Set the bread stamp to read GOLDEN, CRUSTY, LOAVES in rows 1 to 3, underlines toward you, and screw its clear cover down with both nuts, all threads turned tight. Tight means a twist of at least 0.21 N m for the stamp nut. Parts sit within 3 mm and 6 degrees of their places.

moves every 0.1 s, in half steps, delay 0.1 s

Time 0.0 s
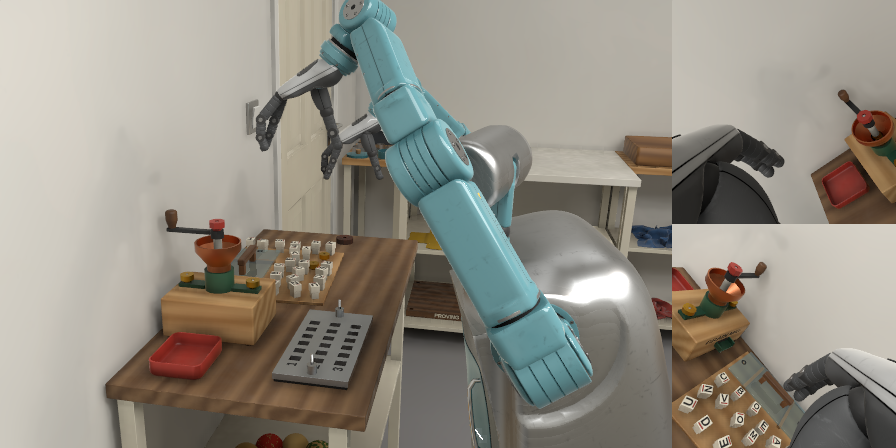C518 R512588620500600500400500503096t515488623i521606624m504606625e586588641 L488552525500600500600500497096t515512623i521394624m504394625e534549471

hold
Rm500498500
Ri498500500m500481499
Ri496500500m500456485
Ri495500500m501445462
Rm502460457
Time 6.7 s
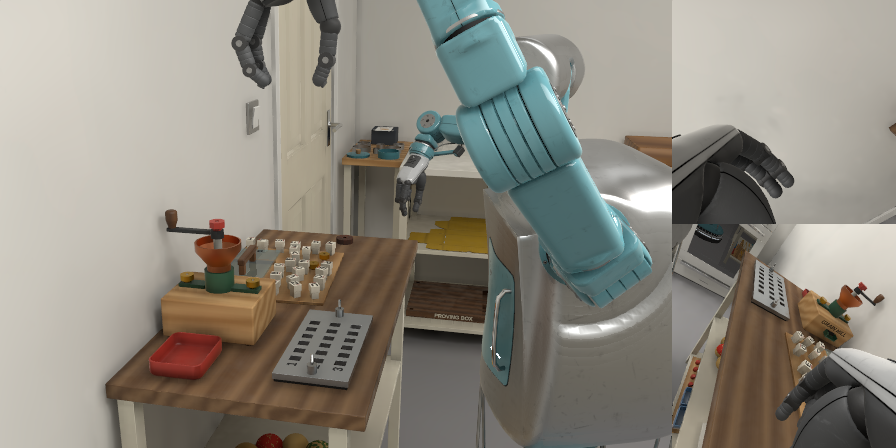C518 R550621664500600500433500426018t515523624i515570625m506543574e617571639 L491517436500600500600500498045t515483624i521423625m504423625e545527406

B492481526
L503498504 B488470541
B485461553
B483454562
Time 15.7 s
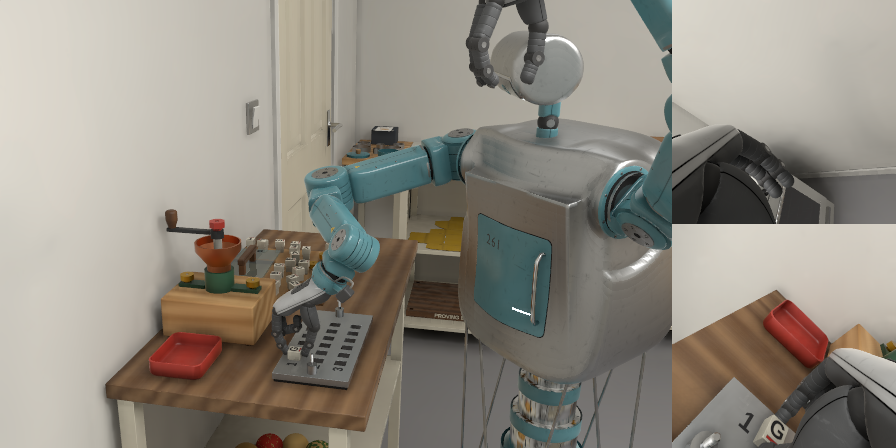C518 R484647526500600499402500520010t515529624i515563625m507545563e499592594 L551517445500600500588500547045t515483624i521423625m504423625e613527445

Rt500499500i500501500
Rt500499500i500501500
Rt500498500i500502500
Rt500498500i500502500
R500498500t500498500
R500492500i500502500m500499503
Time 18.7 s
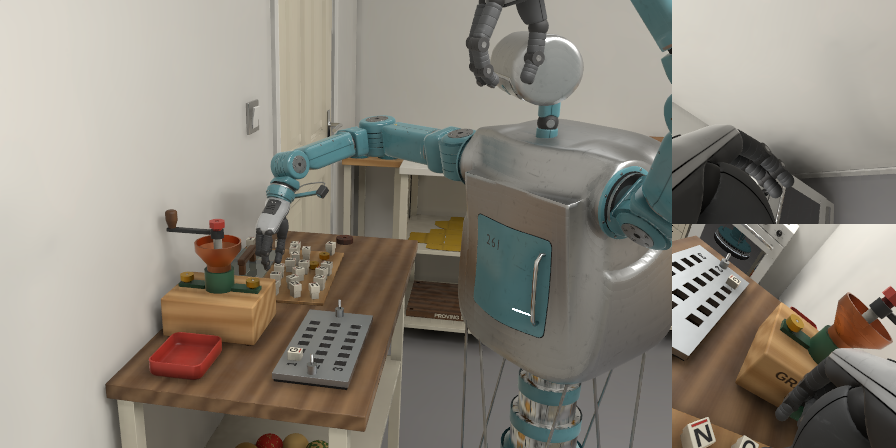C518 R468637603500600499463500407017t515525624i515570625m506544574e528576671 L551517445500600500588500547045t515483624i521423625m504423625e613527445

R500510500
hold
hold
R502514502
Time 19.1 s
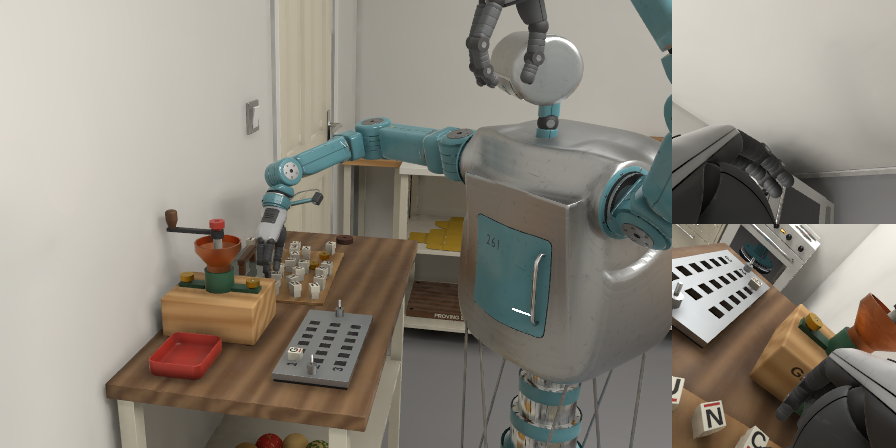C518 R468639603500600500467500406017t515525624i515570625m506544574e527577671 L551517445500600500588500547045t515483624i521423625m504423625e613527445

R505526503
R505530503
R502526502t500502500i500498500
R500520500t500504500i500496500
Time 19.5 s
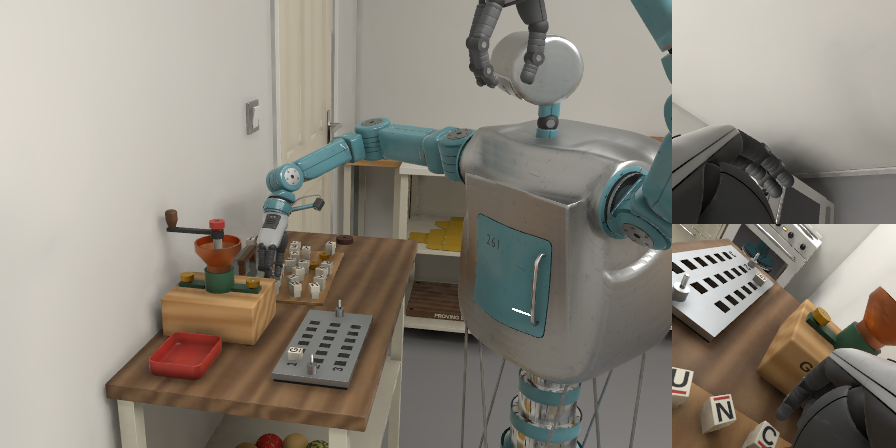C518 R468644603500600500467500406017t515525624i515570625m506544574e527578670 L551517445500600500588500547045t515483624i521423625m504423625e613527445

R500512500i500496500
Rt500503500i500495500
R500502500t500503500i500495500
Rt500499500i500499500
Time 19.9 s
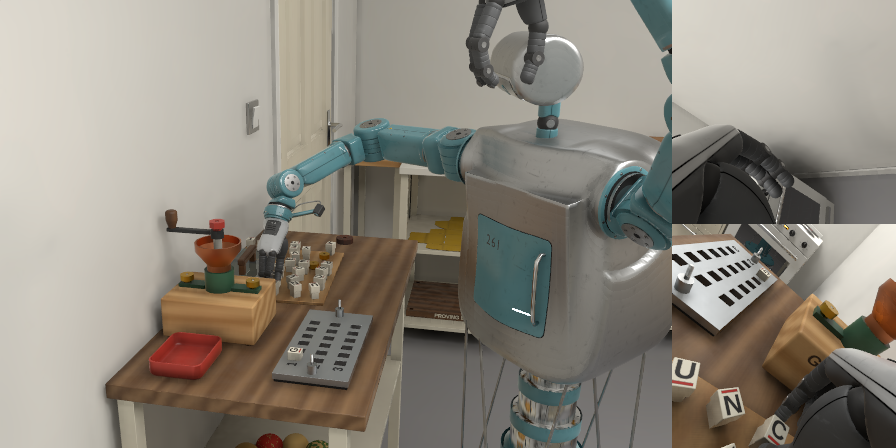C518 R468646603500600500467500406011t515529624i515566626m506544574e527578670 L551517445500600500588500547045t515483624i521423625m504423625e613527445

Rt500504499i500496499m500500499
Rt501509498i501491497m500500497
R500490500t502513496i502488496
R500472500t501512497m500500497
R500446500500504500500t501513497i501489497m500500497
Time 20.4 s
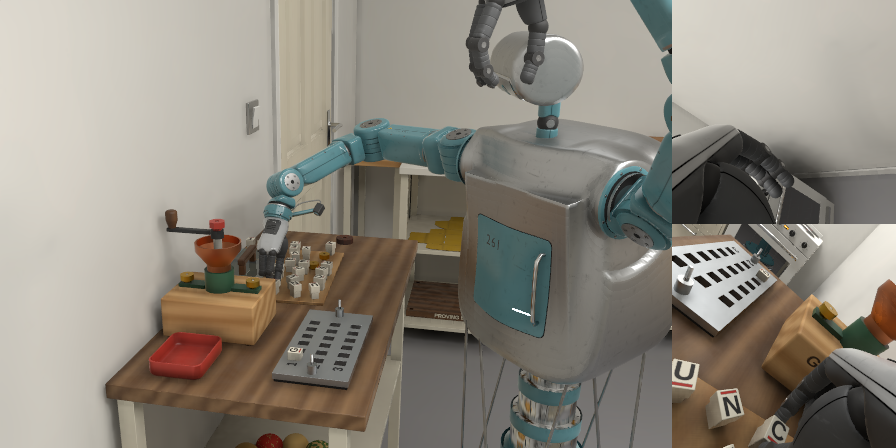C518 R468643603500600500467500406009t515530624i516564625m506544571e527577670 L551517445500600500588500547045t515483624i521423625m504423625e613527445

R502424498500512500500t501512497i501488497m500500497
R503412487500522500500m500500497
R509408474500530500500m500500497
R515416456500536500500
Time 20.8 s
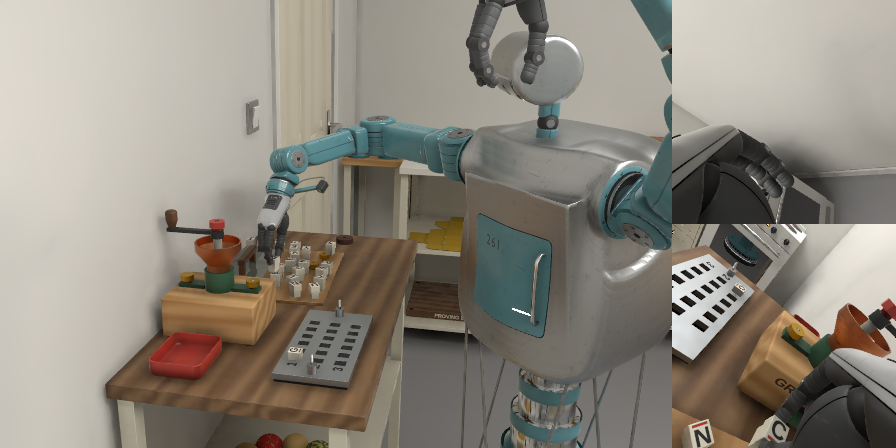C518 R470624599500600500451500413009t515530624i515564625m506544567e530575672 L551517445500600500588500547045t515483624i521423625m504423625e613527445

R522428436500538500500m500500497
R526446419500538500500
R528462410500538498500m500500497e447496462
R531474406500538498500e438492449
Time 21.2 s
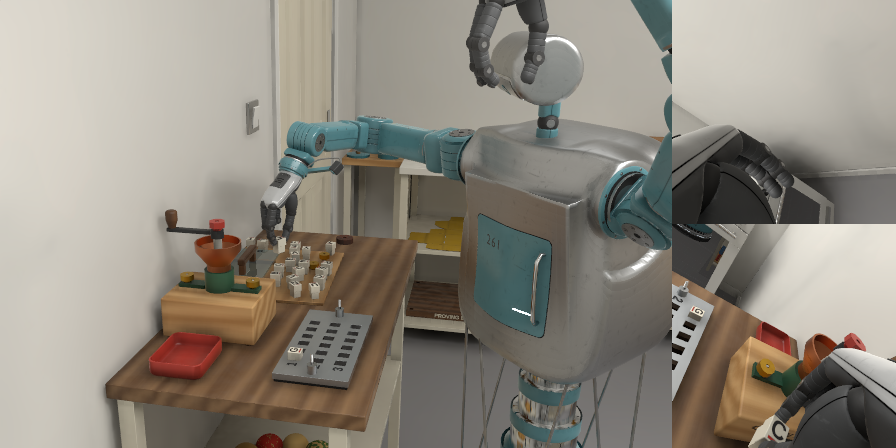C518 R474614585500600500432500427009t515530624i515564625m506544564e523574667 L551517445500600500588500547045t515483624i521423625m504423625e613527445

R531482404498538500500e430492431
R533492401498538500500e425496415
R533496401498538498500e426494401
R533500401500538498500e429492386
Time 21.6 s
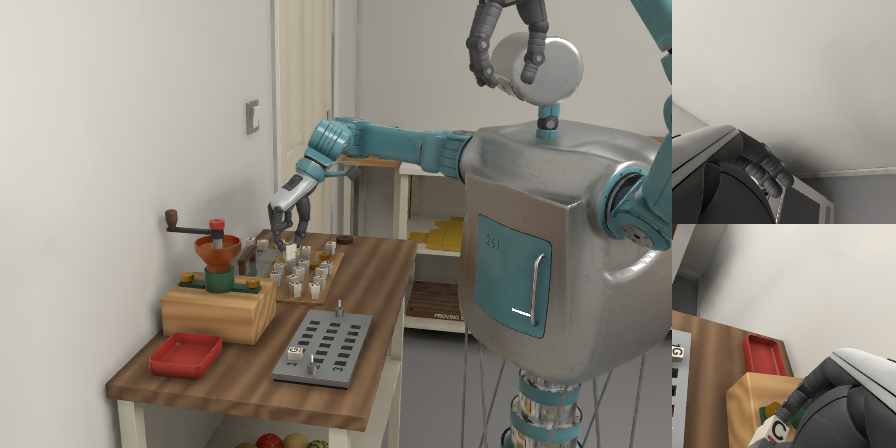C518 R481611564500600500414500448009t515530624i515564625m506544563e508573650 L551517445500600500588500547045t515483624i521423625m504423625e613527445

R533504401500538500500e438492376
R533512403500538500500
R531518404498538500500
R531530406500538500500
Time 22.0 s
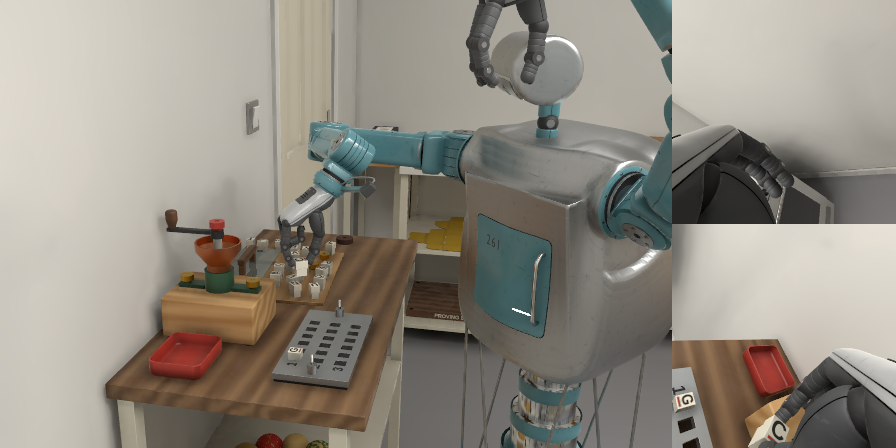C518 R488613544500600500403500474009t515530624i515564625m506544563e497572622 L551517445500600500588500547045t515483624i521423625m504423625e613527445

R530540410500536500500e492510363
R528556419500536500500e502504381
R523572434498536500500e511502396
R517582454498538500500e515510413
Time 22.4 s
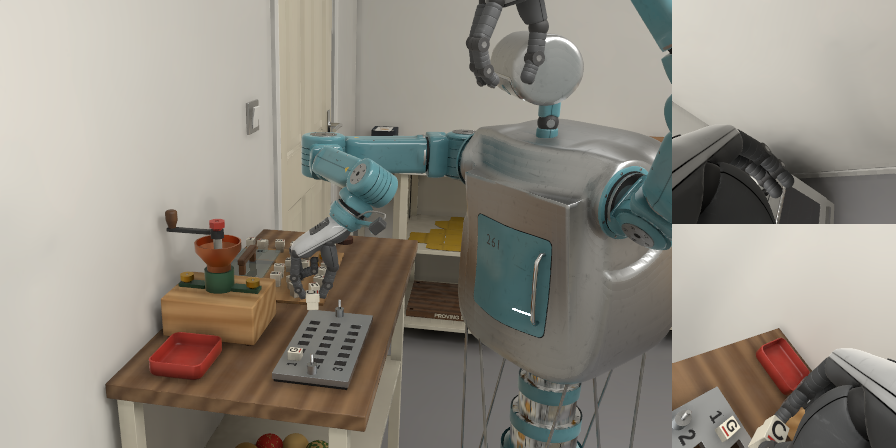C518 R493625527500600500400500501009t515530624i515564625m506544563e497574596 L551517445500600500588500547045t515483624i521423625m504423625e613527445

R509584474500538500500e515516434
R504574489500530498500e511518457
R501556496e506518480
R500534500498504500500
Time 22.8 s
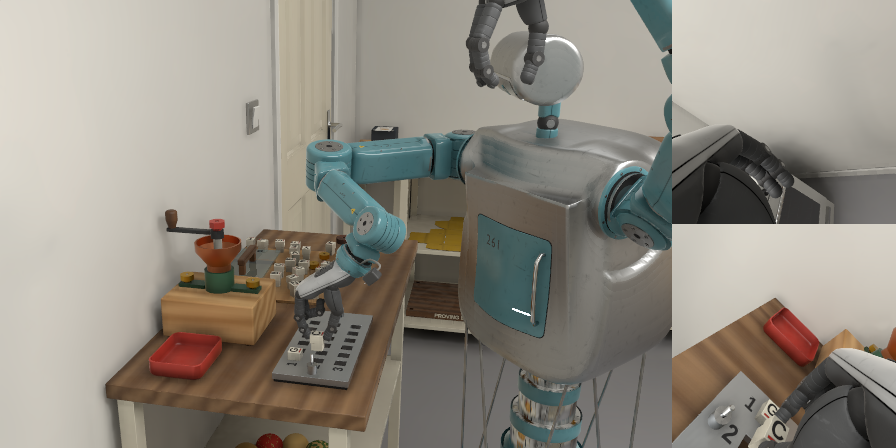C518 R495640523500600500402500521009t515530624i515564625m506544563e499577586 L551517445500600500588500547045t515483624i521423625m504423625e613527445

R500516502
hold
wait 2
R498502500500498500500
R498504500500498502500
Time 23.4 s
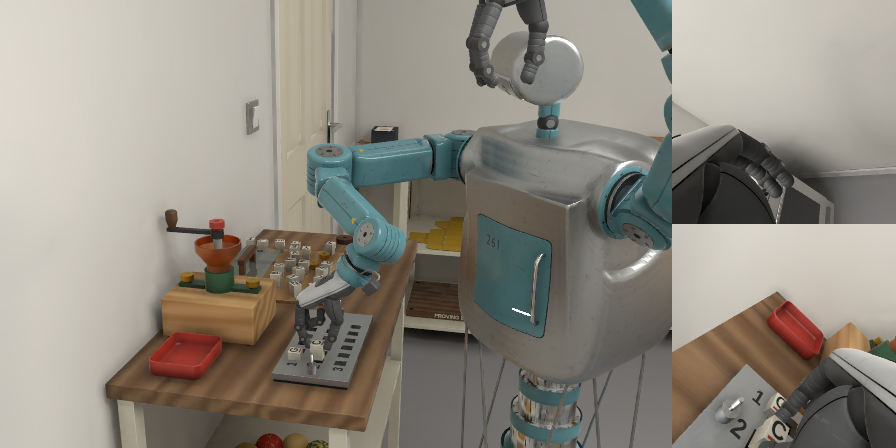C518 R495642523500600500402500521009t515530624i515564625m506544563e499578586 L551517445500600500588500547045t515483624i521423625m504423625e613527445

R500510500500498502500
R502514500
R500510500t500512497m500501500
hold
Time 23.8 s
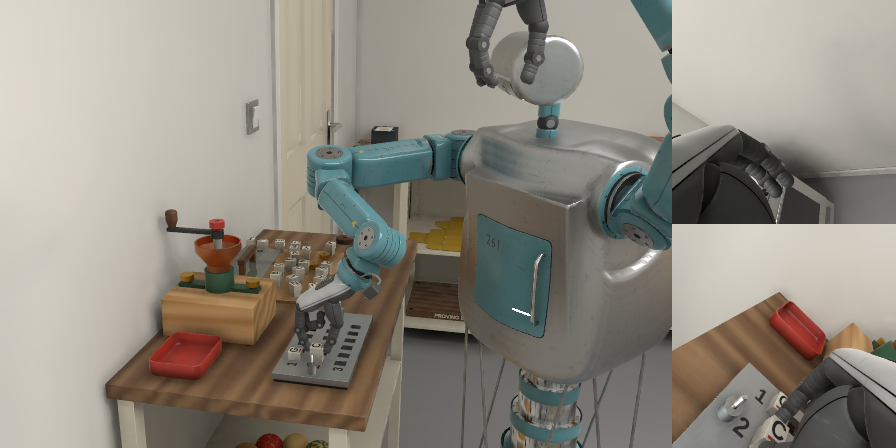C518 R495644523499600500402499520009t515530624i515564625m506544563e499580586 L551517445500600500588500547045t515483624i521423625m504423625e613527445

hold
R500508500
R500516500
R500516500
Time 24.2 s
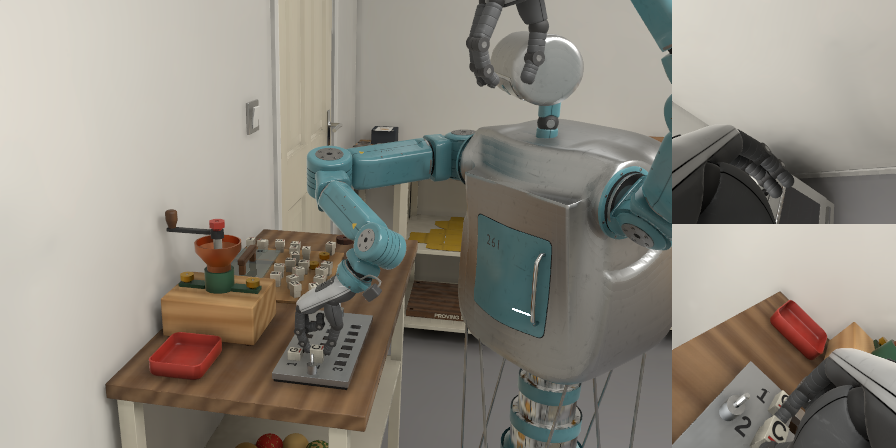C518 R495646523499600500402499520010t514530624i515564625m506545563e499581586 L551517445500600500588500547045t515483624i521423625m504423625e613527445

R500508500t500509497i501491497
Rt500503499i500497499
R500502500t500499500i500501500
Rt500499500i500501500
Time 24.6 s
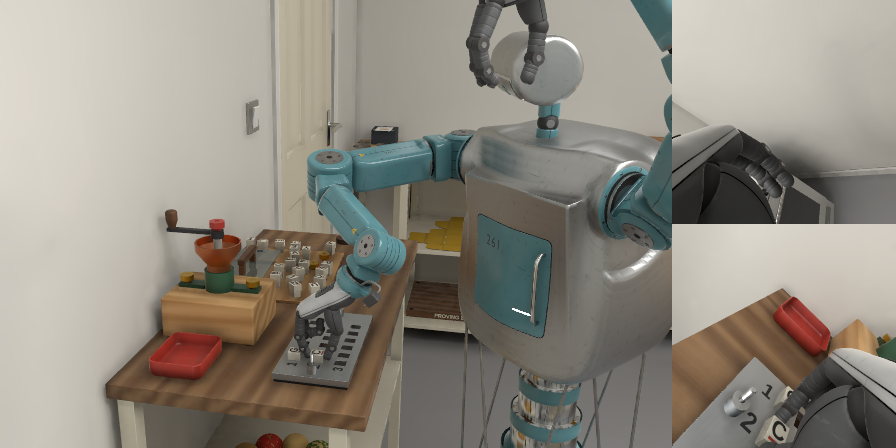C518 R495647523499600500402499520011t514529624i515564625m506545563e499581586 L551517445500600500588500547045t515483624i521423625m504423625e613527445

R500500500t500498500i500502500
R502498500t500498500i500502500
R502496500t500497500i500503500
R502492498i500503500m500500502
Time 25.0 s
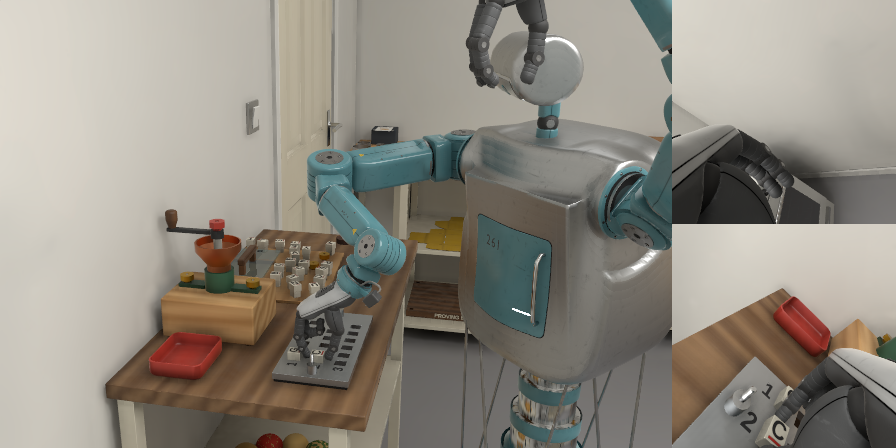C518 R495647523499600500402499520016t514526624i515568625m506545563e499581586 L551517445500600500588500547045t515483624i521423625m504423625e613527445

R500484500t501500500i501500500m500499507
R498470502500496500500i500499500m500498508
R498458509500492500500m500499507
R495452534500480500500m500500505e486460550
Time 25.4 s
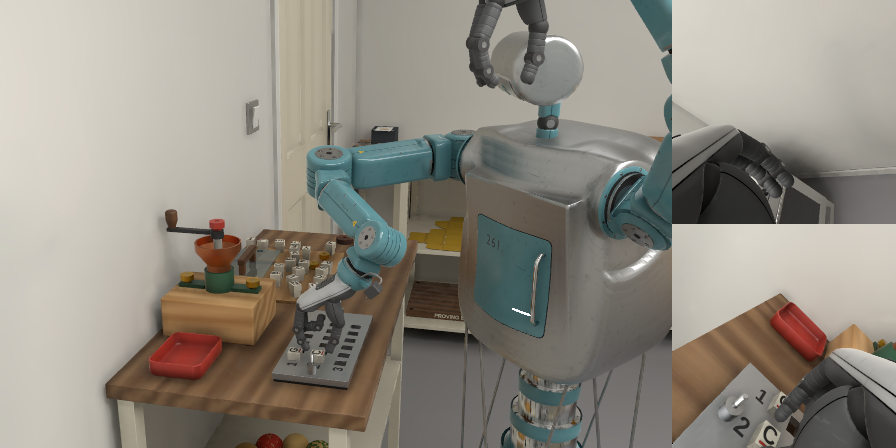C518 R495640525499600500401499515015t515526624i515568625m506543572e499578588 L551517445500600500588500547045t515483624i521423625m504423625e613527445

R489450564500468500500m500500502e479454596
R484460591500460500500m500500502e484462628
R483472606500460500500e496474648
R482482610502460498500e512484657
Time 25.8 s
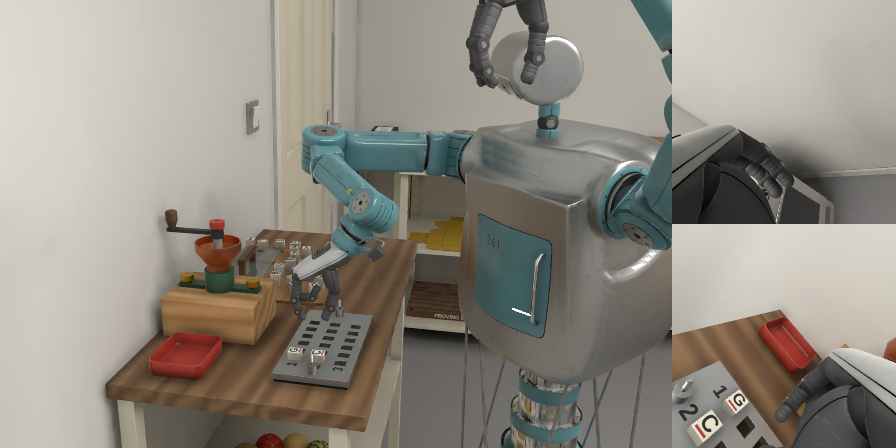C518 R491632544499600499401499487015t515526624i515568625m506543574e496570612 L551517446500600500588500547045t515483624i521423625m504423625e613527445

R482486610502460498500e530492665
R482492612500460500500e552500663
R482492612500462500500
R483494614500462500500
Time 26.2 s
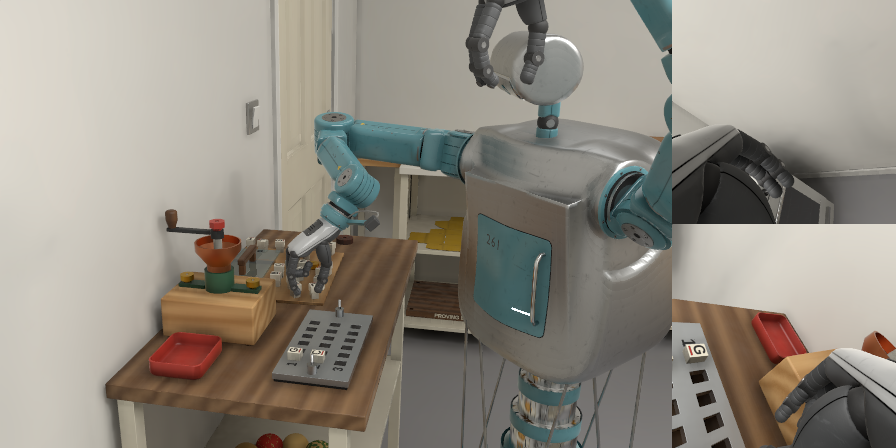C518 R488630564499600499407499463015t515526624i515568625m506543574e506570647 L551517446500600500588500547045t515483624i521423625m504423625e613527445

R480494612500460500500
R478496613502460500500
R479498615502460500500
R481498614502460500500
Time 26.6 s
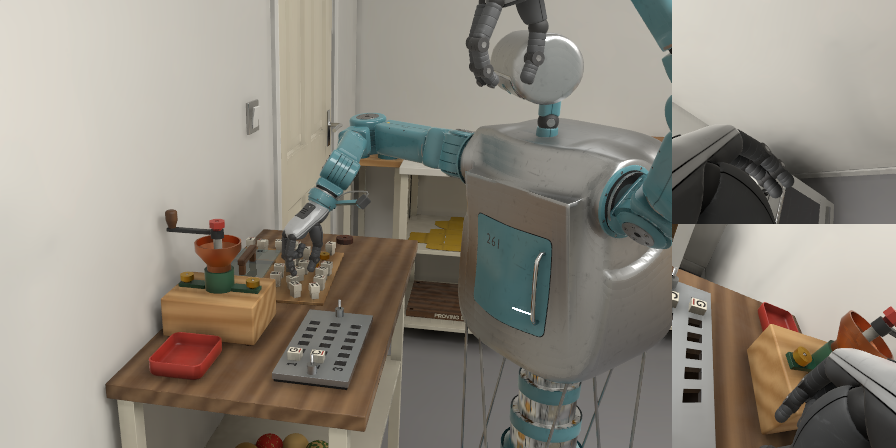C518 R484630588500600499422500438015t515526624i515568625m506543574e529575672 L551517445500600500588500547045t515483624i521423625m504423625e613527445

R480500612500460502500e596526550
R480502612500460502500e576526533
R480504612502460500500e558522523
R480508612502458500500
